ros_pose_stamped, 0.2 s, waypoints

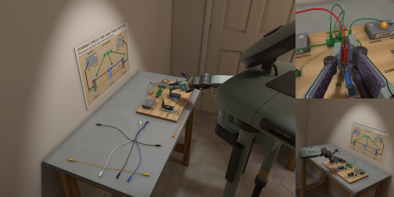R 763 -126 103, 86 25 -45, 28 -96 0, 7. Base. Camera -180 715 823, 69 -48 -54, -58 -81 -2
pose: {position: {x: 0.7634, y: -0.1263, z: 0.1032}, orientation: {x: -0.844, y: -0.119, z: -0.519, w: 0.073}}
gripper: {position: 0.0072}
base: {forward: 0.0000, left: 0.0000, turn_left: 0.000}

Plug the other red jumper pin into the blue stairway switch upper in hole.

pose: {position: {x: 0.7634, y: -0.1261, z: 0.0969}, orientation: {x: -0.845, y: -0.117, z: -0.517, w: 0.070}}
gripper: {position: 0.0001}
